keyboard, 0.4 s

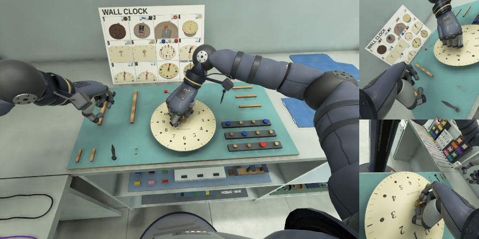R 10 469 342, 0 100 0, -70 0 -71, 14, tips 17 26 107, 18 67 108, 7 44 74, -10 41 65, -22 40 58. L -220 378 305, 0 100 0, -36 0 -93, 11, tips 17 -29 107, 18 -65 108, 7 -44 74, -10 -41 66, -21 -39 60. Camera 517, 0 80 60, 100 0 0

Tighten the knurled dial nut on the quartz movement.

R> a1 r1 s1 q28 little 1 0 1
